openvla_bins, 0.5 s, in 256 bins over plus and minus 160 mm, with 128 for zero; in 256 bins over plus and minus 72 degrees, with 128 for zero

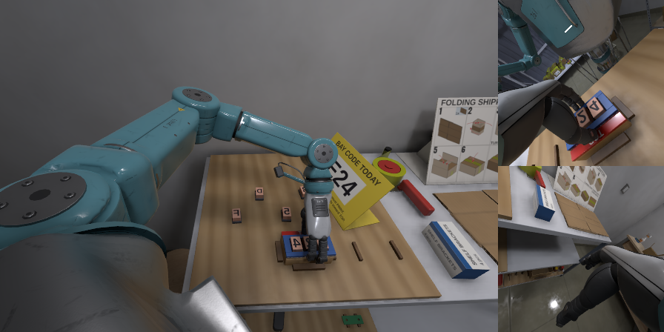R 535 385 274, 0 76 65, 76 -42 49, 96, tips 15 -12 123, 21 106 124, 4 106 125. L 146 189 521, 1 76 65, -4 -65 76, 52, tips 15 -14 124, 21 -81 125, 4 -82 125. Base. Head 49 41. Camera 554, 0 -76 -65

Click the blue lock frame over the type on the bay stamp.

128 128 128 128 128 128 255 128 128 128 128 128 128 128 128 128 128 122 123 128 128 128 172 128 137 128 128 121 128 128 122 128 128 128 128 128 128
